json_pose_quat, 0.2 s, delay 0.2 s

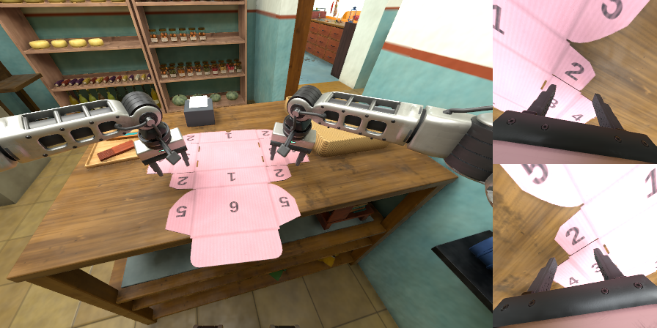R 557 -122 44, 22 3 -97, 25 96 9, 70. L 520 218 45, 22 2 -97, -46 89 -8, 69. Base. Head 0 43. Camera 123 0 427, 73 0 -68, 0 -100 0
{"right": {"position": [0.557, -0.122, 0.044], "rotation": [0.109, 0.131, 0.985, 0.029], "gripper": 0.070}, "left": {"position": [0.520, 0.218, 0.045], "rotation": [0.111, -0.239, 0.964, -0.016], "gripper": 0.069}, "base": [0.000, 0.000, 0.000], "head": [-0.001, 0.752]}

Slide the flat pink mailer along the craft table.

{"right": {"position": [0.557, -0.120, 0.017], "rotation": [0.109, 0.132, 0.985, 0.030], "gripper": 0.060}, "left": {"position": [0.520, 0.216, 0.018], "rotation": [0.113, -0.243, 0.963, -0.015], "gripper": 0.060}, "head": [-0.003, 0.750]}
